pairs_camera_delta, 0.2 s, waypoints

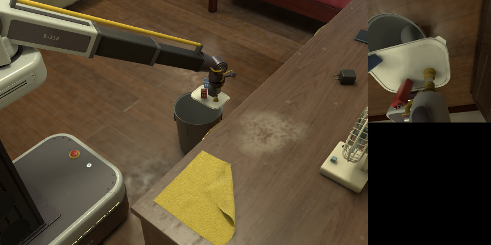R 141 -97 1733, 2 70 71, 76 45 -47, 0. Camera 1560, -2 -70 -71

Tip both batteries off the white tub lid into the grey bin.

position x=+0 y=+1 z=+1 rotation rx=+0.1 ry=-0.1 rz=+0.1
